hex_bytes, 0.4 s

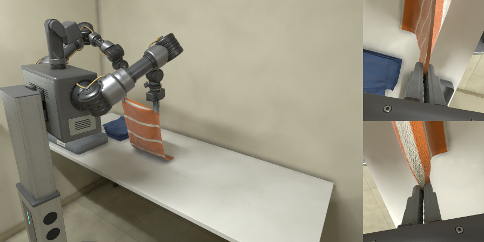R -123 481 1396, 5 100 7, 56 -9 82, 4. L -335 462 1539, 5 100 8, -56 9 -82, 4. Base. Camera 850, 1 36 93, 100 -4 0

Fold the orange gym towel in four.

80365295684A7F77EBFFF7FD9AD94B7AB8077FDF16800800800
